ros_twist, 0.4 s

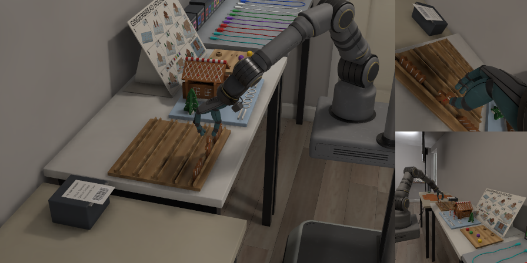R 449 364 932, 0 0 -100, 100 -1 0, 19, tips 13 24 105, 18 55 106, 4 55 105. Base. Camera 104 1679 1734, 24 -83 -51, -96 -26 -2

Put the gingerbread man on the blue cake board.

twist: {linear: {x: 0.001, y: -0.002, z: -0.071}, angular: {x: 0.00, y: 0.00, z: 0.00}}
gripper: {position: 0.011}
thumb: {thumb_x: 0.000, thumb_y: 0.013, thumb_z: -0.003}
index: {index_x: 0.000, index_y: -0.012, index_z: 0.000}
middle: {middle_x: 0.000, middle_y: -0.010, middle_z: 0.000}
cmd_vel: {linear: {x: 0.000, y: 0.000}, angular: {z: 0.000}}
